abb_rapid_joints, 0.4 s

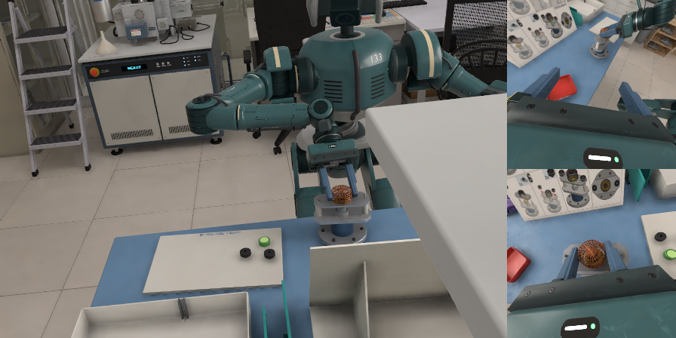R joints 91 44 -90 121 -141 77 80, 541 -129 118, 80 5 -60, 6 -100 0, 46. L joints 40 47 -4 110 -79 85 -29, 463 206 205, 32 -83 -46, -94 -34 -4, 110. Torso joints 319. Camera 1476 -317 719, -88 0 -48, 6 99 -10
T_ROB_R: MoveAbsJ [91.0,43.5,-89.6,120.7,-141.0,77.2,79.8], vmax, fine, tool0;
T_ROB_R: g_MoveTo 46.1;
T_ROB_L: MoveAbsJ [40.4,46.7,-4.4,109.8,-78.5,84.8,-29.3], vmax, fine, tool0;
T_ROB_L: g_MoveTo 110.0;
Set_torso [318.6];

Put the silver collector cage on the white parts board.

T_ROB_R: MoveAbsJ [92.7,43.7,-88.0,120.4,-138.2,78.2,78.2], vmax, fine, tool0;
T_ROB_R: g_MoveTo 41.0;
